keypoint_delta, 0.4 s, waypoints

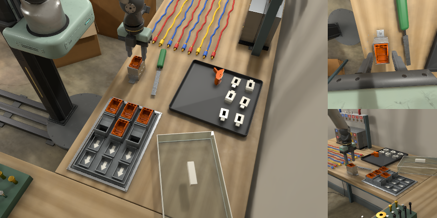R -88 719 750, 1 100 -1, 94 -1 -34, 46. Base. Camera 814, 1 82 57, 100 -2 0

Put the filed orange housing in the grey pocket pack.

R497522498501499502500500502
